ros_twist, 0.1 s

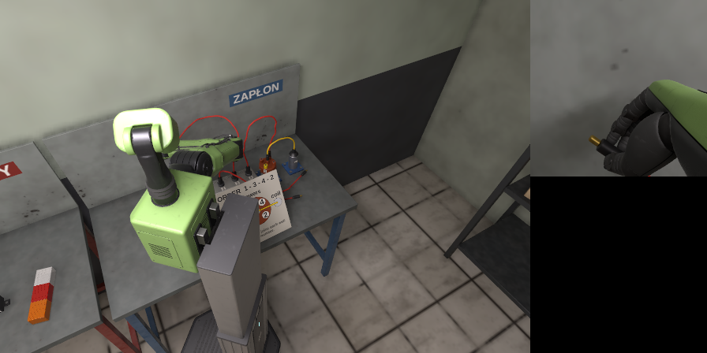R 411 -558 263, -17 -63 -76, 93 -36 9, 9, tips 16 34 125, 23 58 125, 7 58 125, -10 43 56. Base. Camera -330 430 1348, 18 -64 -75, -96 -27 -1

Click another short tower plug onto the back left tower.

twist: {linear: {x: 0.003, y: 0.000, z: -0.118}, angular: {x: 0.00, y: 0.00, z: 0.00}}
gripper: {position: 0.000}
thumb: {thumb_x: 0.000, thumb_y: 0.000, thumb_z: 0.000}
index: {index_x: 0.000, index_y: 0.000, index_z: 0.000}
middle: {middle_x: 0.000, middle_y: 0.000, middle_z: 0.000}
ring: {ring_x: 0.000, ring_y: 0.000, ring_z: 0.000}
cmd_vel: {linear: {x: 0.000, y: 0.000}, angular: {z: 0.00}}
